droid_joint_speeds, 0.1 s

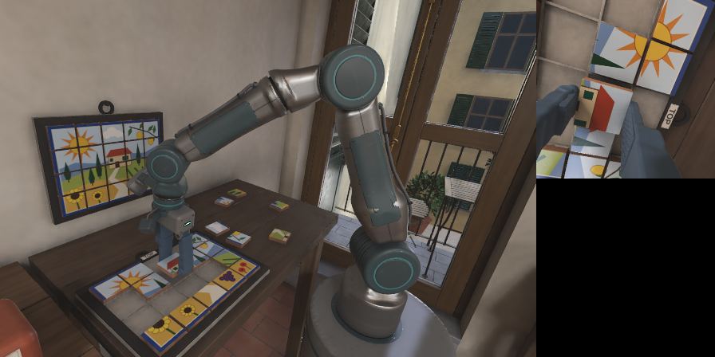R joints -30 17 109 -4 49 125, 474 243 909, 9 -1 -100, 100 -4 9, 55. Torso joints 46. Base. Camera 27 609 1332, 44 -83 -35, -86 -50 10

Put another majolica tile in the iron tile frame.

[0.00, 0.06, 0.06, -0.01, -0.12, 0.01, 0.46, 0.000, 0.000, 0.000, 0.00]
